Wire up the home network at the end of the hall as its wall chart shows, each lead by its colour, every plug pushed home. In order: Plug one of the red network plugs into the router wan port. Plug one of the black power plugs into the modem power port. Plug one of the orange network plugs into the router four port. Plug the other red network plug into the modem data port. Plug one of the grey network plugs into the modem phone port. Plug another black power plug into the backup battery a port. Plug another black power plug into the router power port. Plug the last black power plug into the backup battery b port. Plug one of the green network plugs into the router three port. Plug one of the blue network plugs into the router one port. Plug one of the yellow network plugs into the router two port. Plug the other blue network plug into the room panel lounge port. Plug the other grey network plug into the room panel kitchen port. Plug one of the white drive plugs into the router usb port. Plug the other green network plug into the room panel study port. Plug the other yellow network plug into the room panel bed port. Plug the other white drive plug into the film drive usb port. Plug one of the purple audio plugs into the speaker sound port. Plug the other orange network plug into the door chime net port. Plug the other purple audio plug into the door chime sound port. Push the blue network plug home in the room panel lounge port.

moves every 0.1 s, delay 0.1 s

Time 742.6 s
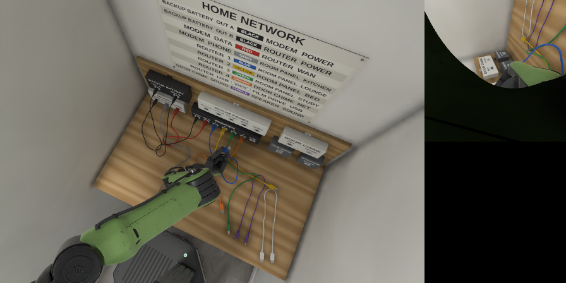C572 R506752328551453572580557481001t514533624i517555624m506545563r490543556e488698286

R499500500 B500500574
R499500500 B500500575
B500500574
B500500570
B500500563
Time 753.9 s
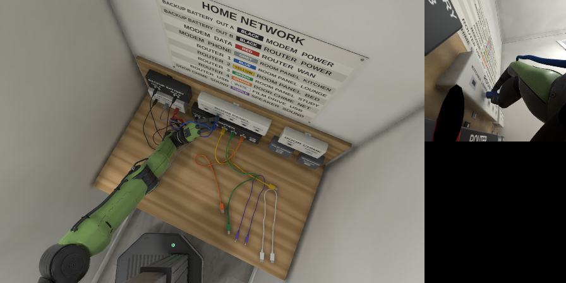C572 R500766363595499532506402479000t510535624i517555624m506545563r490543556e437746298

hold
R501503506500499502500
R501503505
hold
hold
R501503507500499502500
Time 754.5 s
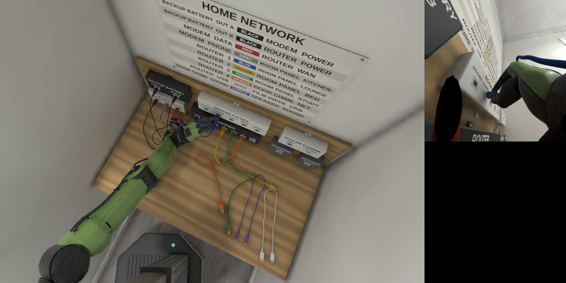C572 R501766363594500534508403479000t510535624i516555624m506545563r490543556e437746298

R501503508500498503500
R501503509
R501503510499498503500
R502504510
hold
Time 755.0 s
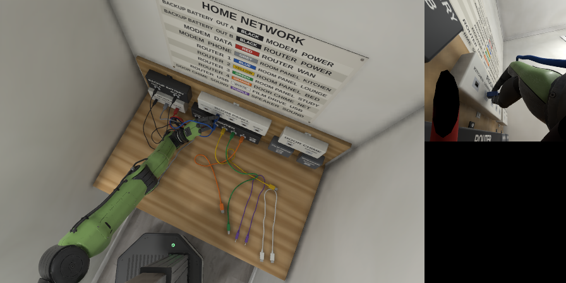C572 R501766365593501536509403479000t508536623i516556625m506545563r490543556e437746299

hold
R502504509500499502500
R502504510500498503500
R502504510
R501503508
R501503508499499503500
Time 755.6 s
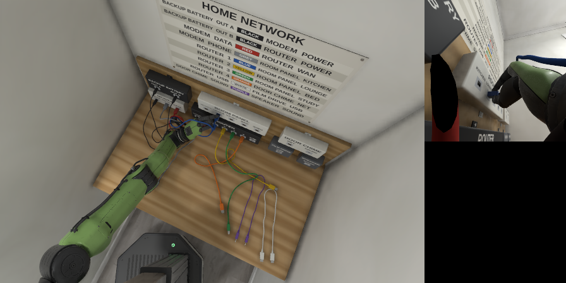C572 R501766366593502537510403478000t508536623i516556625m506545563r490543556e437746299

hold
hold
R501502507t510528489r500501500
R501501507499499501500t509522492i504478490m500500501r500500502
Rt508508498i501493497m500500502r500499505
Rt508495501i499506500m500497508r500497509
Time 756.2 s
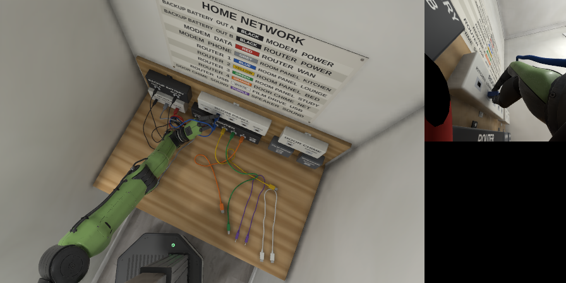C572 R501766366592502538511403479000t507536623i517556625m506545564r490543557e437745299

Rt508492501i499508500m500499509r500498508
Rt507491501i499508500r500499507
Ri499507501m500501503r500500505
Rt505493502m500500502
R496500500501501499500t505494501i500500501
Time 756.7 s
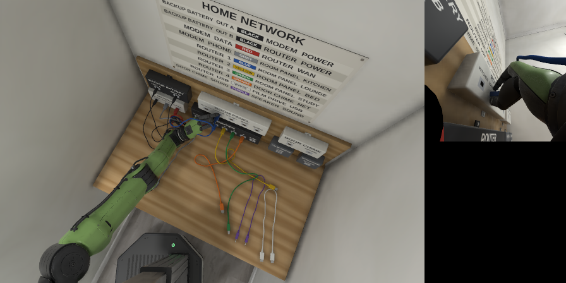C572 R501766367592503539512403480010t513530623i515567625m507544573r490540568e437745299

R492500498502501498500t505494502i500498500r500501500
R488498496501502496500
R486497495498503495500t503498501i500498499
R488497497493504495500t499502500r500501500
R492497500489505495500t497504499
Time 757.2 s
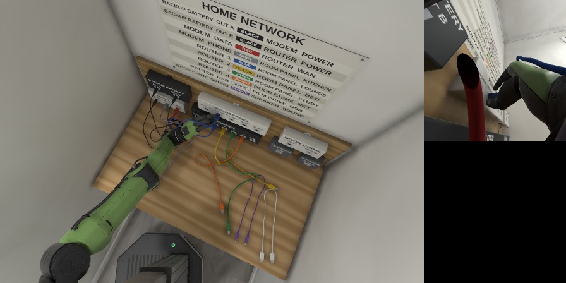C572 R497766366593499537507402480015t518524625i515566625m507543574r490540567e438744299

R495497502487506495500r500501500
R497498503486506495500m499500500
R497499503486506495500
R497499503486505495500
R497498502486505494500
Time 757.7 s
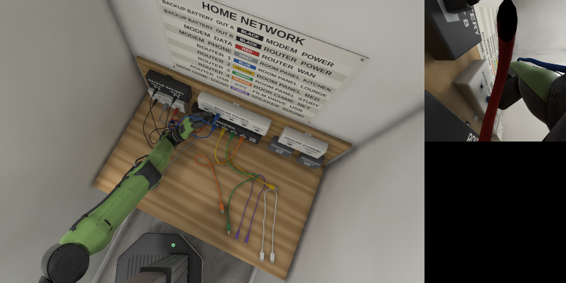C572 R495765366596498529497400503011t515528624i515565625m506543574r490541566e441739300

R496498502486505494500r499500500
R495499501486506494500
R494500500487506494500m500501501
R493501499487505494500
R492502498486505494500
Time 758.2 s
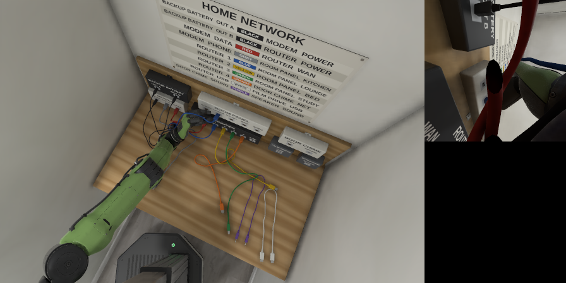C572 R493765367598495520489405529011t515528624i515565625m506543574r489540566e443735301

R491503497486505494500
R490502497487505494500m500501501r501500501
R490503497487505494500
R489505496486505494500
R487510496487503496500
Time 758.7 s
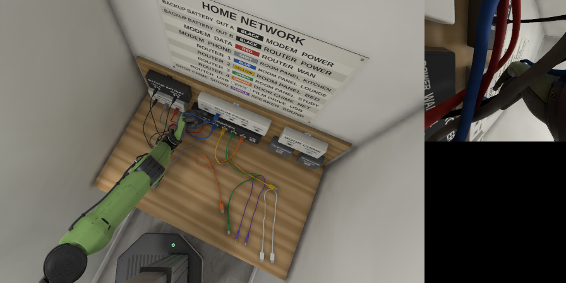C572 R489766364598488513483418555011t515528624i515565625m506544574r490540567e445730303

R486514496488501499500
R486514496490501500500
R487510497492500501500r500500499
R491506498495500501500
hold
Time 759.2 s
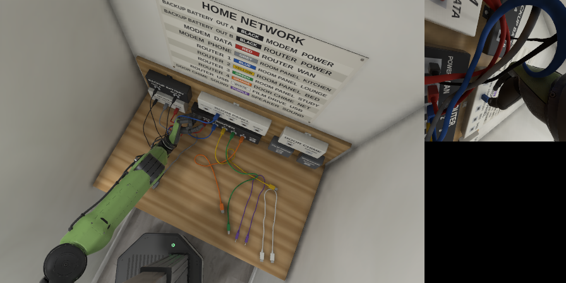C572 R484772363598489514482430569011t515528624i515565625m506544574r490540566e445729303

hold
R498500500
hold
R498496500e499497500
R498489500e499490500
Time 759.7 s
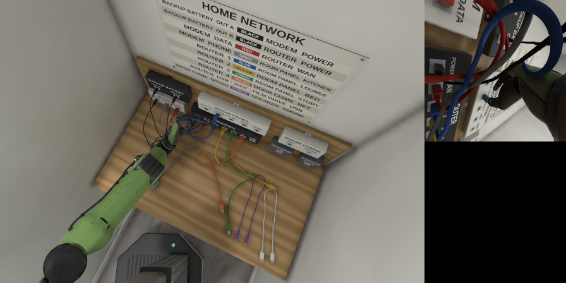C572 R484772363598489514482431570011t515528624i515565625m506544574r490540566e445729303

R498481499e500482500
R498475499e500477501
R497472499e500475501
R496474500e499476501
R496479500e499480500
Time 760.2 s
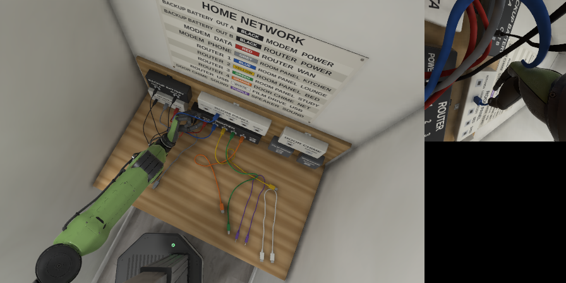C572 R484763362598489514482431570011t515528624i515565625m506543574r490540566e445720303

R495488500
hold
hold
hold
Rr499500501
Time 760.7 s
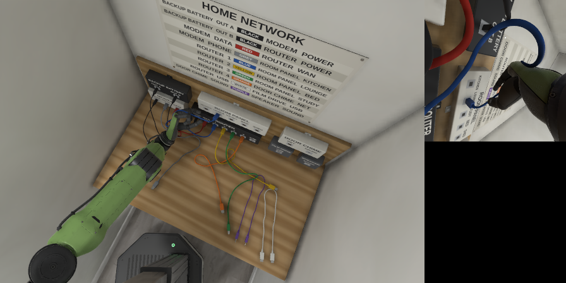C572 R484758362598489514483431570011t515528624i515565625m506543574r490540566e445714303

Rm500502502
R495500498500500500500
R493505496498500501500
R491511493497499503500
R489515490496499504500
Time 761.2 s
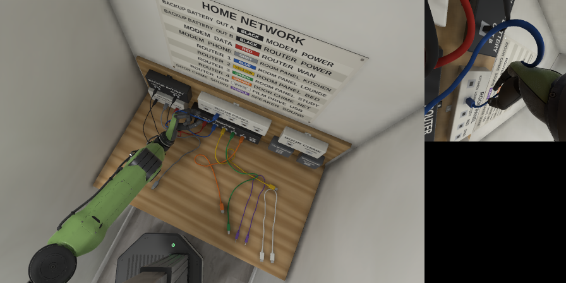C572 R483759362599490514483432572011t515528624i515565625m506544574r490540567e445715303

R488518488495498505500r500500499
R487520486494498506500
R486521485493498506500
R484521484493498506500r501500499
R483521483493498506500m501500500
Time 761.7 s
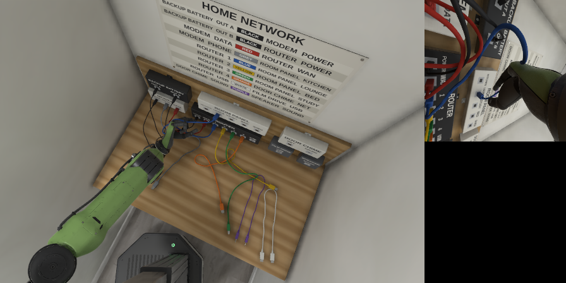C572 R479768356599500517487438577011t515528624i515565625m506544575r490540566e446715302

R484520482493499506500
R487517484493499505500m500500499r500500501
R490514486495499505500m500499499
R494509490497499504500
R497505495m500499500
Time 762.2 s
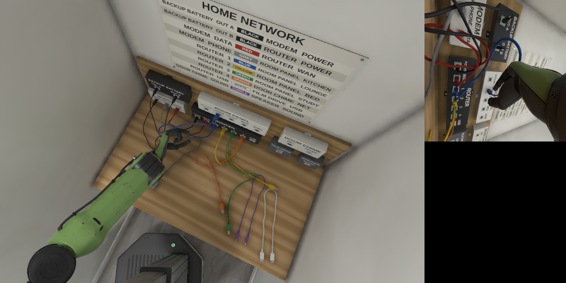C572 R471779347597513519490447584011t515528624i515565625m507544575r490540566e448716300

R499501499499500500500
Ri500500501
hold
hold
hold
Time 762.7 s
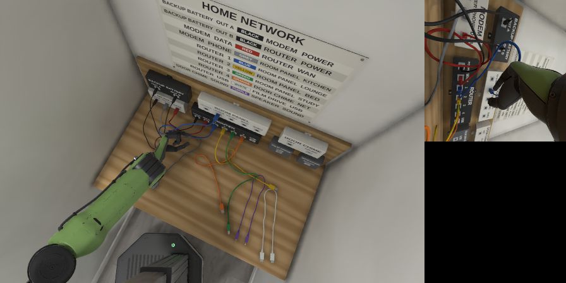C572 R471779347597514519490448585011t515528624i515565626m507543575r490541566e448716300

hold
R494503498500499503500i500500499
R488507495500497507500
R481511492500495510500
R476512490498495511500
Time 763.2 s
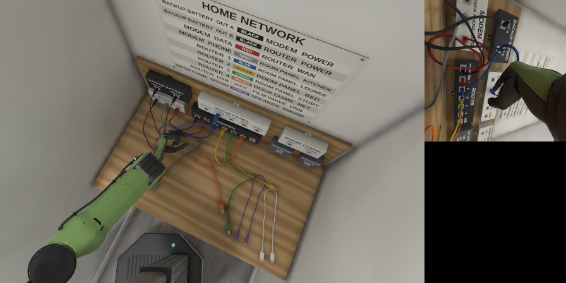C572 R468781346596518521491448585011t515528624i515565625m507543575r490541566e448716300

R465511490493493508500
R455508491487491504500
R448502493482488497500
R445498493480486493500
R444496491483485495500
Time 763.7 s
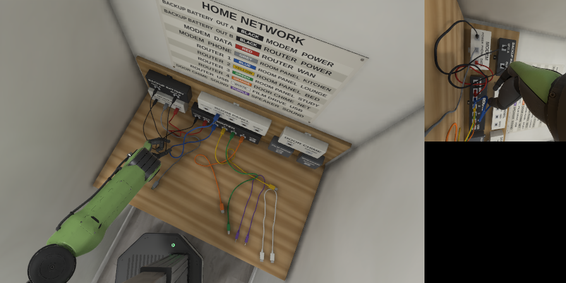C572 R445786341589532532479466592011t515528624i515565625m507543575r490541566e441713306

R447496489487485501500
R454496487492488506500
R463497488495491508500
R479498493498495506500
R493500497499498503500
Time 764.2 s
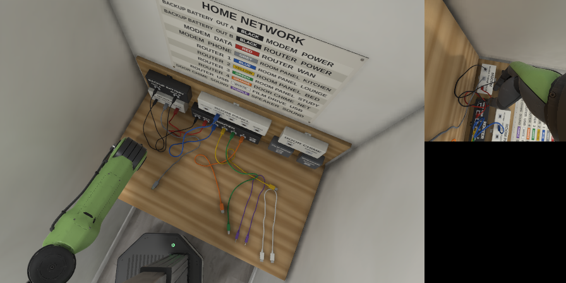C572 R420784336579543544460481590011t515528624i515565625m507543575r490541566e433709311

R500500500
hold
hold
hold
hold
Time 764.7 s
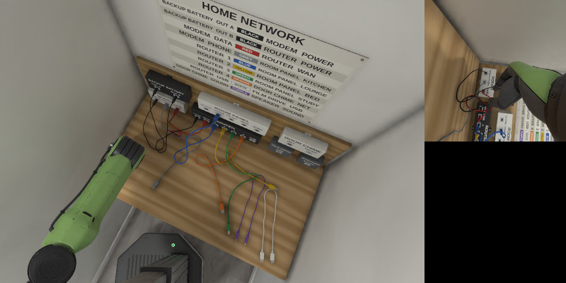C572 R420784336578544545460480589011t515528624i515565625m507543575r490541566e433709311

R500499499
hold
hold
R500500500
hold
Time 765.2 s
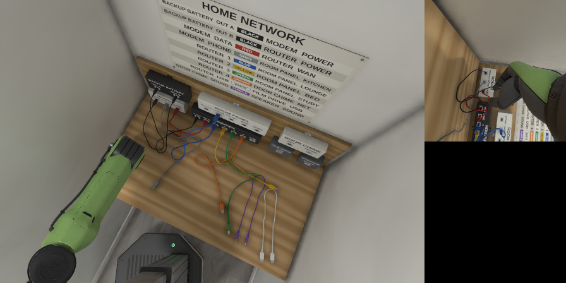C572 R420784335578544545460480589011t515528624i515565625m507543575r490541566e433709311

B496500498
B485500488
B469501474
R506500500 B456501463
B451502460
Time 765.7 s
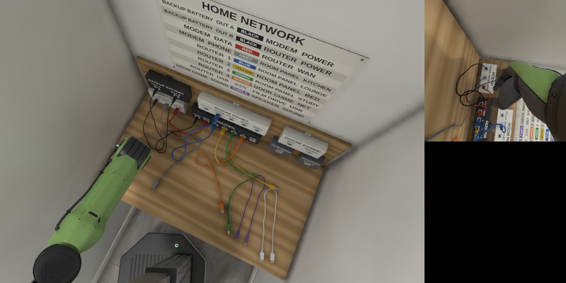C572 R434784335581543541464480591011t515528624i515565625m507543575r490541566e452709309

B456501464
B468501474
B485500488
R493499500
hold
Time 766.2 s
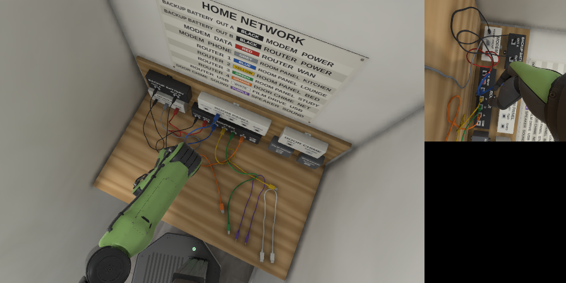C572 R467784332583544533473480594011t515528624i515565625m507543575r490541566e475709306

hold
hold
hold
hold
hold
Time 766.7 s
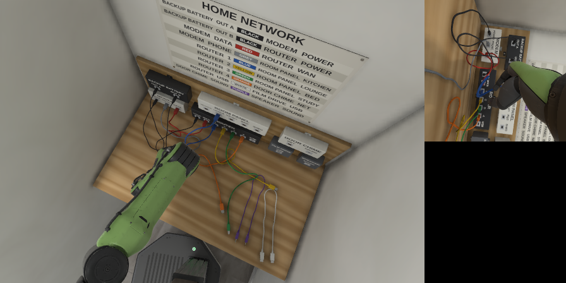C572 R465784332583544533473480594011t515528624i515565625m507543575r490541566e475709306

hold
hold
hold
R500496500e500497500
R500490500e500490500
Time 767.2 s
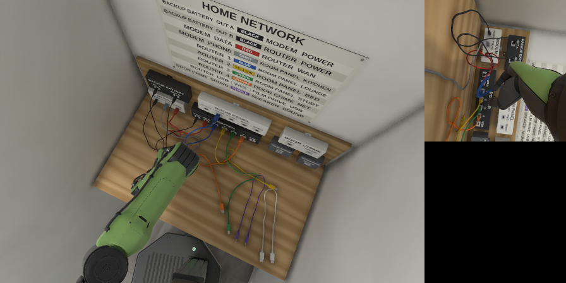C572 R465784332584544533473480594011t515528624i515565625m507543575r490541566e475708306

R500483500e500483500
R500476500e499478501
R500471500e498474502
R500470500e498474502
R500474500e499476501
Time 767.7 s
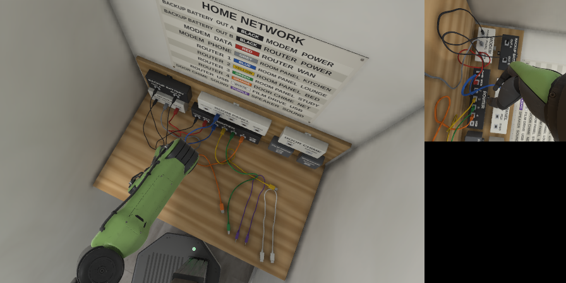C572 R465773332584543534472479594011t515528624i515565625m507543575r490541566e474697306

R500476500e500478500
R501476501e500477500
R501475501e500477500
R500476501e500477500
R500478500e500478500
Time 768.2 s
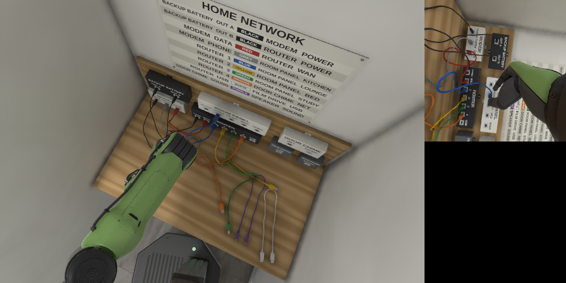C572 R465760332584543534472479594011t515528624i515565625m507543575r490541566e474684306

R500483500e502481498
R500490500e501489499
hold
hold
hold
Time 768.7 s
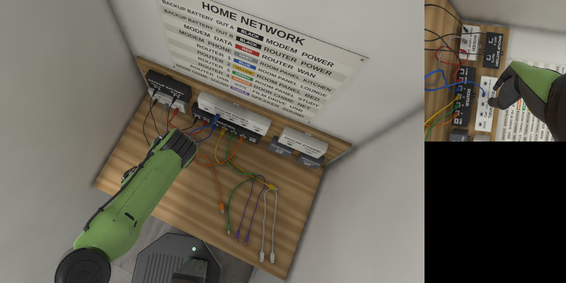C572 R465755332584544533473480594011t515528624i515565625m507543575r490541566e475679306

hold
R499500499
R491503499497497502500
R481509499493493505500
R474520498488490509500
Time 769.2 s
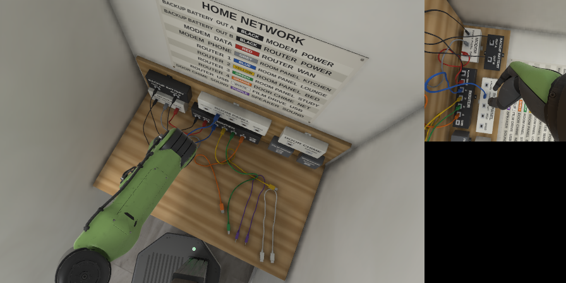C572 R462756332582547534471483594011t515528624i515565625m507543575r490541566e474679306

R470530495483489512500
R468537491480487514500
R467540487477487516500
R468539484477487516500
R469537481476487516500
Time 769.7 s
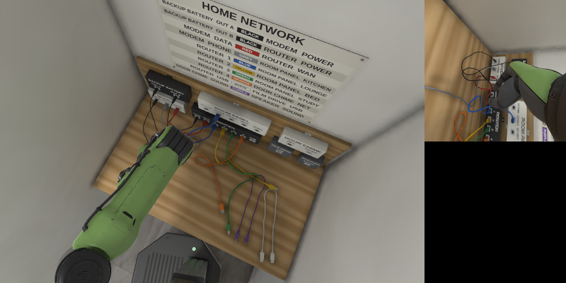C572 R445774328560574529452505588011t515528624i515565625m507543575r490541566e472678307

R472535480476487517500
R476532479476488517500
R480529480476489517500
R482525481476490518500
R481520486477491520500
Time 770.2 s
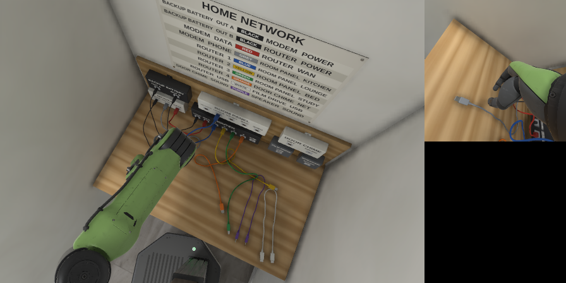C572 R430793315528596498428522566011t515528624i515565625m507543575r490541566e475679306

R481515490478491521500
R488510494480493521500
R496506497482494521500
R507502500483496520500
R517498500485497519500
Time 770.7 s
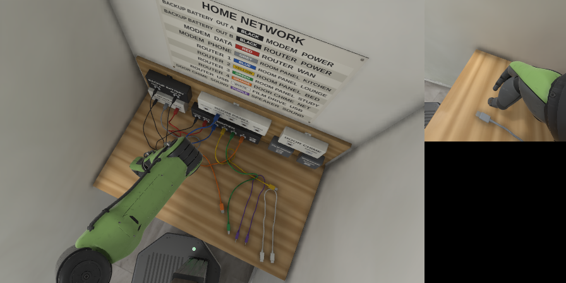C572 R425798311494594465414513549011t515528624i515565625m507543575r490541566e479687300

R530496499486498517500
R536496497489499515500
R527506494497502509500
R512517492504504501500
R502520493507503497500
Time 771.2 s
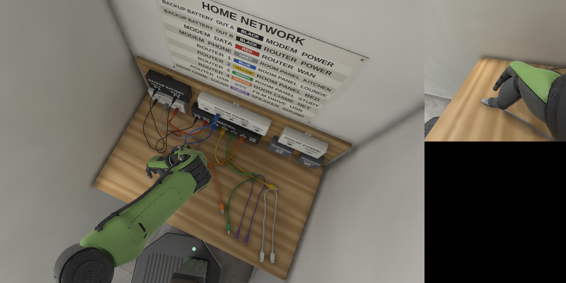C572 R437800309476586455413501549011t515528624i515565625m507543575r490541566e484696291

R498516495506502497500
R498509497503501498500
R499503499501501499500
hold
hold
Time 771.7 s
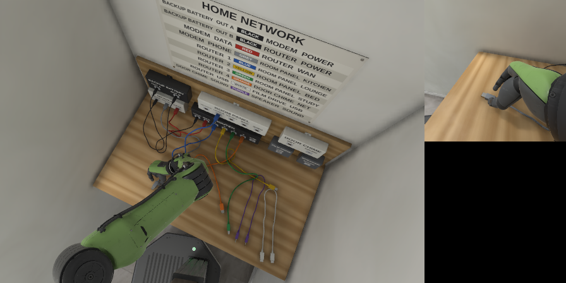C572 R437805308478589461414501551011t515528624i515565625m507543575r490541566e485698288

R499507500502502499500
R499513499503504499500
R499514498503504499500
R499511498503502498500
R499507499502501498500
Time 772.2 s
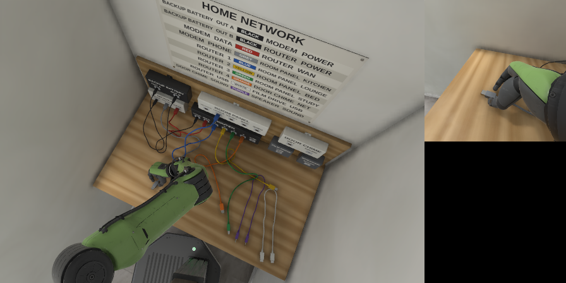C572 R437810307478591466417500556011t515528624i515565625m507543575r490541566e485703285

R499505500502501499500
hold
R500501499
Rt499504500i500497500
hold
Rt499504500i500497500
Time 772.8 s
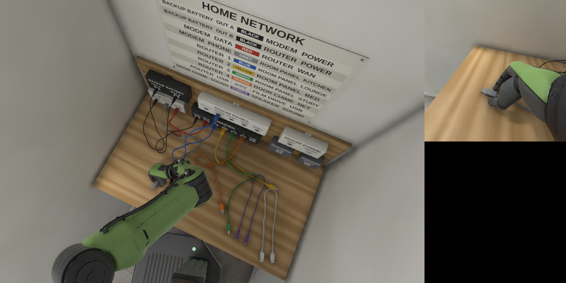C572 R437811307478592467417500556010t516529624i515564625m507543575r490541566e485703284

Rt499505500i500496500
Rt499505500
Rt499506499i500496500
Rt499503499i500499500
Rt501514496i502489497m499500498r500500498
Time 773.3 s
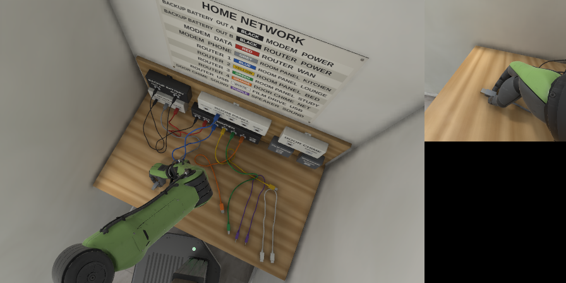C572 R437811307479592467417501556006t516531625i516560626m507543575r490541566e485703284

Rt502524491i504479491m500500497r500500497
Rt502531487i505473487m500500497
Rm500500497r500500497
Rt502530487i504473486m500500497r500500497
Rm500500497
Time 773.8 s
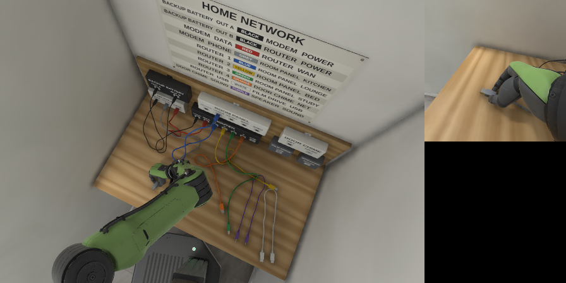C572 R437811307478592467417501556002t516534624i517558625m506544571r490541563e485703284

Rm500500497r500500497
hold
R499497501499499501500t503530487m500500497r500500497
R500490502496498502500
R501480503493497503500t503526489i503476488m500500497r499501498
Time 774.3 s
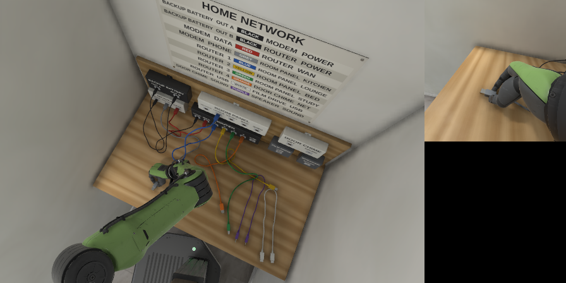C572 R436810307478591466417500556002t515534624i517558625m506544566r490541558e485702285

R502472505490497504500t503518494i502484494m500500497
R500473507488501499500t503514496i501488496m500501498r500501499
R495481508487509490500t503515495i501486495r500501499
R488490507491516483500t502514496i500487495m500501499r500501499
R484497505497519480500t502517495i501484494r500501499
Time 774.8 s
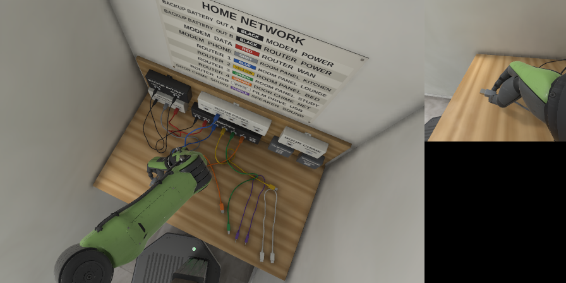C572 R436799310479585451419513557003t516534624i517559626m506545563r490542556e484692294

R481500503503520481500t503520493i502481492
R479500502508521484500t504523491i504479491
R478496502512520486500t504526490i505476489
R479491504516519488500t504528488i505474487
R481485505518519489500t503529487i504472486
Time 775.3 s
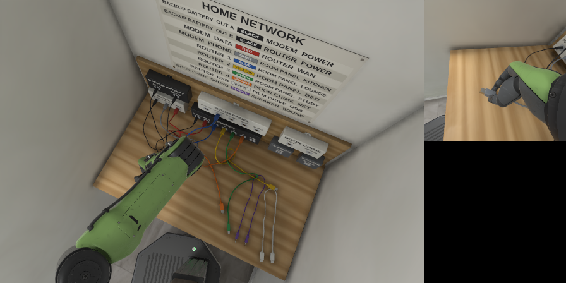C572 R425798312491593466456527585003t516534625i516559625m507545562r490543555e478683302

R483479505520518490500
R486474504519517490500
R491472502517515491500
R496478500512511493500
R499490500506505496500
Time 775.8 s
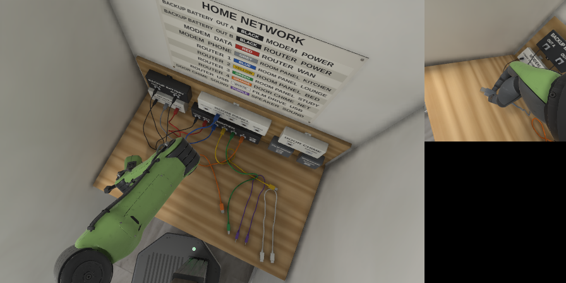C572 R418787315501600496485504599002t517534624i517558625m507545562r490543555e476687302

hold
Rt502522492i503480492
Rt501513496i501488496
Ri501487495
hold
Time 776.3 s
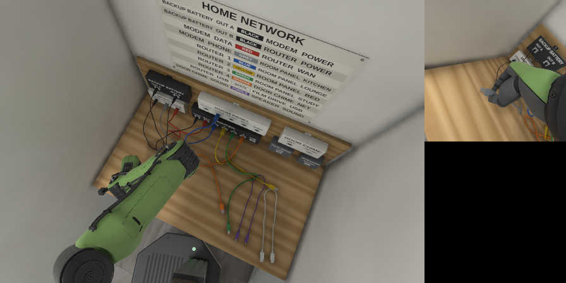C572 R418784315504600501489499599003t517534625i517559626m507545562r490543555e476690301

B500500496
B500500486
B500500471
R501500500 B500500457
R502500500 B500500445
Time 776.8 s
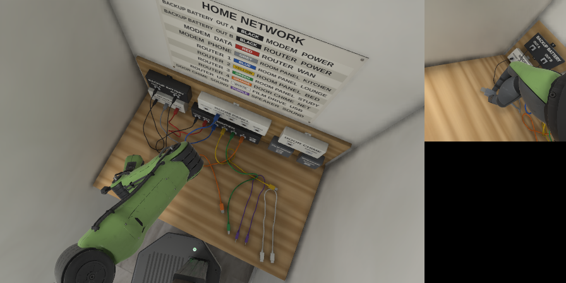C572 R423784316504600501493499600004t517533625i516559625m507545562r490543555e480690300

B500500435
B500500428
B500500426
B500500425
B500500428
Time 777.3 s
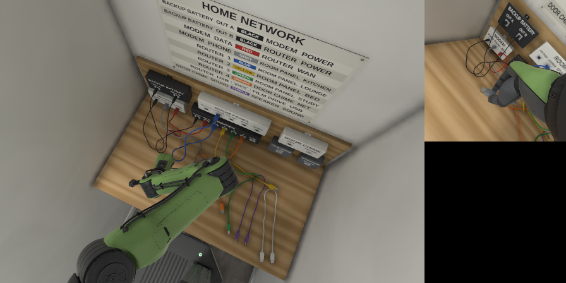C572 R454784318504600500517499599004t517533625i516559625m507545562r490543555e505689288

B500500433
B499500440
B499500450
B500500463
B500500477
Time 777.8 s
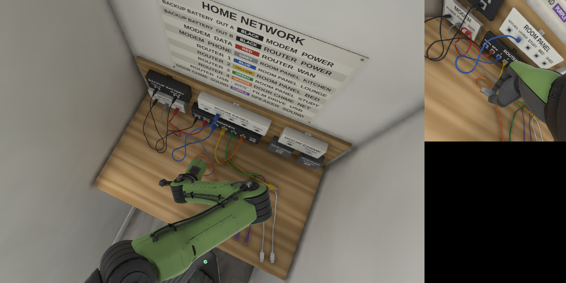C572 R485784311504600499541499591004t517533625i516559625m507545562r490543555e528689269

hold
R498500501
hold
hold
hold
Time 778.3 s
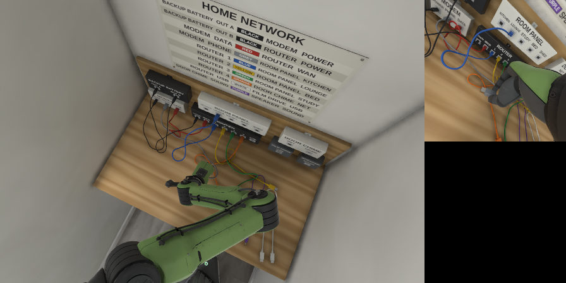C572 R488784310504600499543499590004t517533625i516559625m507545562r490543555e529690268

R499498504502506501500
R497497508505512501500
R495495512508519502500
R495494515510524504500
R495493518511527505500
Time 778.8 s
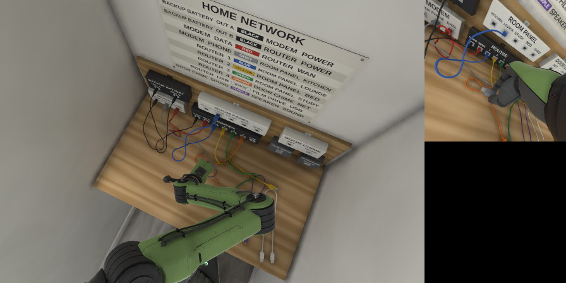C572 R487783313503600505557494582004t517533625i516559625m507545562r490543555e528695266

R494492520512528505500t500515495i502485494
R493491522512529504500
R493491523513529504500t500518494i503482493
R493490525513529505500t502521492i504480491
R494488527514529504500t502524491i504477490
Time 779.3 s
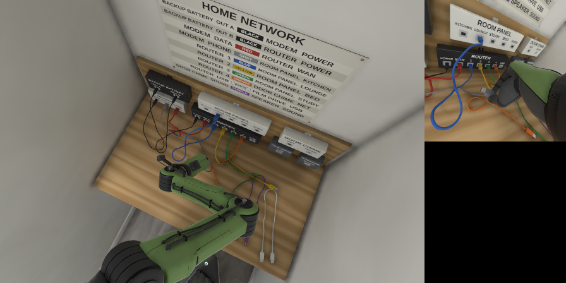C572 R484779325502597526591487540003t516533625i516559625m507545562r490543555e517709265

R494486529514529504500t502527489i504474488
R495485532514529504500t503529487i503472486
R497483534514529503500t505529488
R500480536514528502500
R503479538511526502500
